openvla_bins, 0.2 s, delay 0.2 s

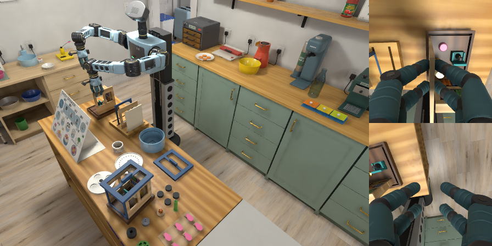R -761 -435 1779, -4 77 64, -55 -55 63, 27, tips 19 -22 131, 19 22 131, -19 21 131, -19 -21 131. L -607 -205 1631, -4 76 65, -71 -47 52, 1, tips 19 10 131, 19 -7 131, -19 -7 130, -19 11 132. Base. Camera 1100, 4 -77 -63

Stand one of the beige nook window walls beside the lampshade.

128 128 128 128 128 128 63 128 128 128 128 128 128 128 128 128 128 128 128 128 130 129 128 128 128 0 128 128 128 128 128 128 128 128 128 128 128 128 128 128 128
